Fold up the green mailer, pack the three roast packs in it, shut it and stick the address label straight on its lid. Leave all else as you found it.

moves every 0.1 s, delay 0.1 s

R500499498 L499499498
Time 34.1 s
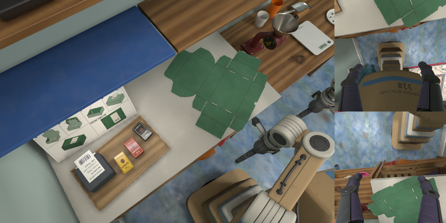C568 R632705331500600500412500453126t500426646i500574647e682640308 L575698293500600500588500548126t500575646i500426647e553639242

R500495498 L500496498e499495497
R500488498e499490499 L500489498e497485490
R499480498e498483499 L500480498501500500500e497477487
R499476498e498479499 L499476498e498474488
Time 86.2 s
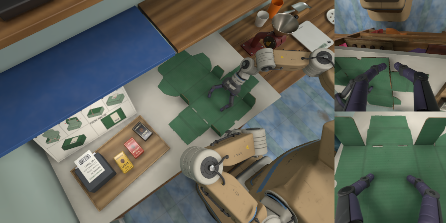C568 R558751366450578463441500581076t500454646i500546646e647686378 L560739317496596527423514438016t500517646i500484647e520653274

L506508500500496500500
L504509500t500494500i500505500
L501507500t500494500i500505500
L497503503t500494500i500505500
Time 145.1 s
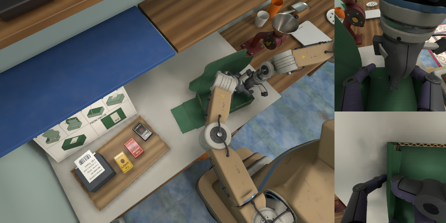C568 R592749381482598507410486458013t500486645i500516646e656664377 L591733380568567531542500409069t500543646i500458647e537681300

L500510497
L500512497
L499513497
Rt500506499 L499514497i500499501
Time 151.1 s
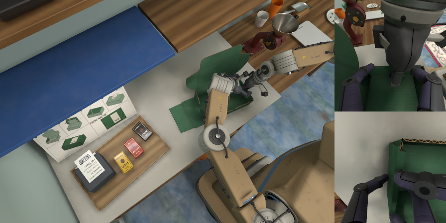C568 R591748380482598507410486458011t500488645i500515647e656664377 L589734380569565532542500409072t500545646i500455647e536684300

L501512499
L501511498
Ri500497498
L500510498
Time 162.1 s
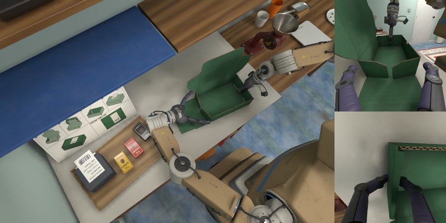C568 R591748380482598507410486458003t500490644i500509645e656664377 L535741355588524540541500409126t500583641i500414641e511701278

L503498499
hold
L502498498
L501495491499500501500t500485505i500523506
L500488477498499504500t500480505
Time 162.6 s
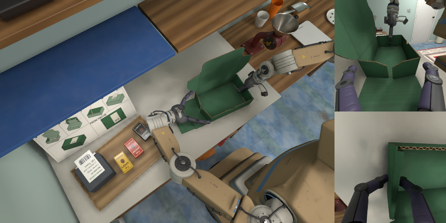C568 R591748380482598507410486458003t500490644i500509645e656664377 L536741355589524540541500409126t500583642i500415641e511701278

L502480473497499507500t500483503i500521504
L506472482496500510500t500491500i500514501
L514470496495500511500t500496500i500513500
L522473509495500511500t500497500i500512500
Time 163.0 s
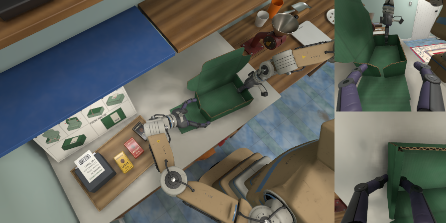C568 R591748380482598507410486458003t500490644i500509645e656664377 L536734347585534540543500409106t500563646i500440647e503696266

L527478516495501510500t500497500i500512500
L530485519496501508500t500495500i500505500
L533490520497500507500t500492500i500505500
L533493520497500506500t500490500i500504500e514489523
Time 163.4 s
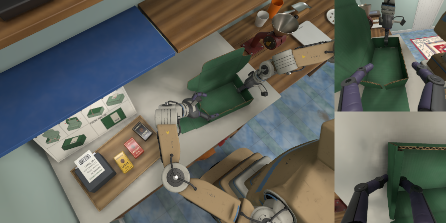C568 R591748380482598507410486458003t500490644i500509645e656664377 L546725353579549537542500409088t500558646i500453646e505689271

L533494519498500506500t500490500e516489523
L534496519498499506500t500500499i500502500
L534497520498499505500t500496500i500513499
L533500519498500504500t500499500i500501500
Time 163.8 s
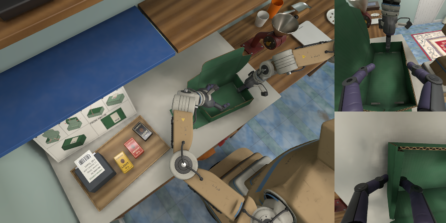C568 R591748380482598507410486458003t500490644i500509645e656664377 L560723362575557535542500409074t500548646i500456646e512685280

L533501518499500504500t500496500
L533502518499499504500t500498500i500499500
L533503518499499503500t500497500i500497500
L533503517499500503500
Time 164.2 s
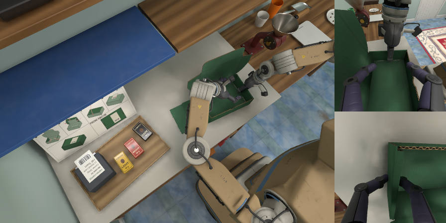C568 R591748380482598507410486458003t500490644i500509645e656664377 L574725371571562533542500409070t500546646i500459646e522683291

L531506516499500503500
L528511514499499503500
L519513509500499502500
L508512503
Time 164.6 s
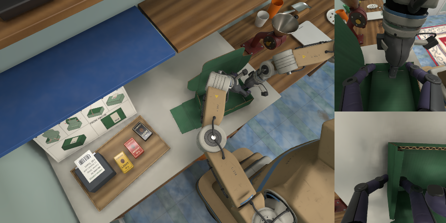C568 R591748380482598507410486458003t500490644i500509645e656664377 L588729379568566531542499409069t500544646i500458646e537682300

L501510499
L499509497
L499508497
L499509497
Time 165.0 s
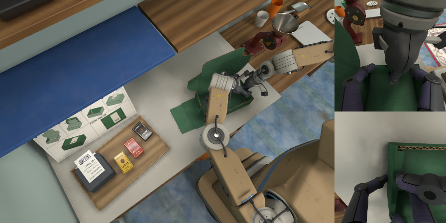C568 R591748380482598507410486458003t500490644i500509645e656664377 L589734380568566532542500409069t500544646i500457646e537685301

L499511497
L498512497
L498513497
Li500500501
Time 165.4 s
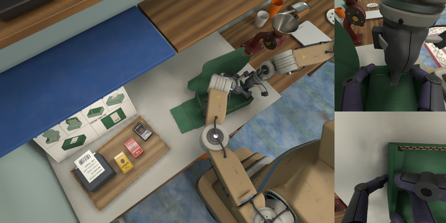C568 R591748380482598507410486458003t500490644i500509645e656664377 L590734380569565532542500409070t500543646i500457646e537686301

hold
Lt500500501
hold
Rt500517491i500475486
Rt500513494i500481490
Rt500510496i500485493
Rt500508497i500488495 Li500499502
Rt500507498i500490496
Rt500506498i500492497
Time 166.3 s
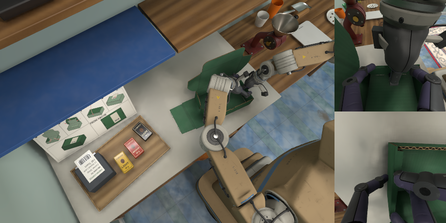C568 R591748380482598507410486458004t500489645i500510646e656664377 L590734380569565532542500409069t500544646i500457647e537686301

Ri500493497 Li500499501
Rt500505498
Ri500494497
Rt500503499i500496498 Li500498500
Rt500502499i500498499
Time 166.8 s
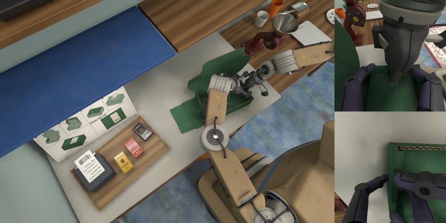C568 R592748380482598507410486458005t500489645i500511646e656664377 L590734380569565532542500409069t500544646i500458647e537686301

Rt500501499i500498499
Rt500501500i500499500
Ri500499500
Rt500501500
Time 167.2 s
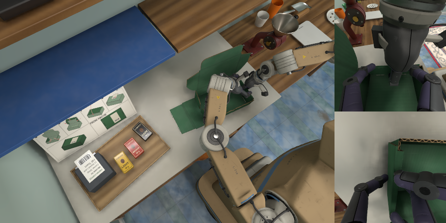C568 R592748380482598507410486458007t500488645i500512646e656664377 L590734380569564532542500409069t500543646i500457647e537686301

Rt500500499i500499500
hold
Rt500501500 Li500498500
Rt500501500i500499499
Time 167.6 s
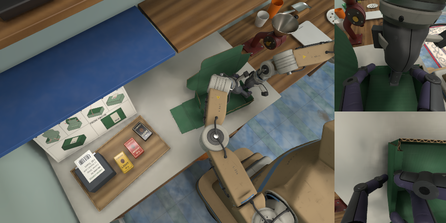C568 R591748380481598507410486458008t500487645i500512647e656664377 L590734380569565532542500409069t500543646i500457647e537686301

Rt500501500i500499500
Rt500499500i500501500
Rt500498500i500501500 Lt500501500
Ri500501500
hold
